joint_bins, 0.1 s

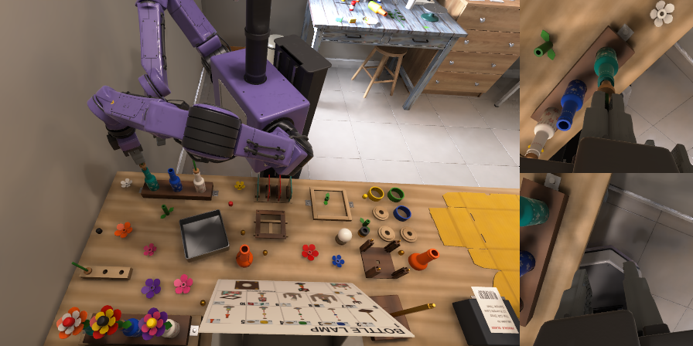R joints 159 29 40 137 -45 -57 89, 364 -119 155, 21 1 -98, 3 -100 0, 33. L joints 134 8 58 94 -20 -83 90, 446 -21 196, 0 0 -100, 3 -100 0, 5. Torso joints 651. Base. Camera 386 578 833, -32 -48 -81, -87 49 5

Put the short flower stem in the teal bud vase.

128 128 128 128 128 128 128 89 127 128 127 129 126 131 128 0 128 128 128 128
